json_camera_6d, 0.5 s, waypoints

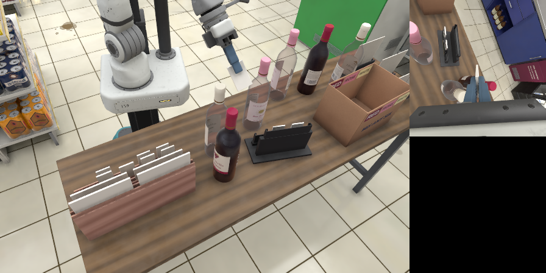R 84 -179 743, 45 82 36, 14 33 -93, 4. Camera 822, 2 -64 -77
{"arm": {"position": [0.084, -0.179, 0.743], "rotation": [0.884, -0.466, -0.033, 0.139, 0.330, -0.934], "gripper": 0.004}}

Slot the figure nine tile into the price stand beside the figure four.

{"arm": {"position": [0.191, -0.116, 0.862], "rotation": [0.974, -0.220, 0.060, 0.197, 0.684, -0.702], "gripper": 0.000}}
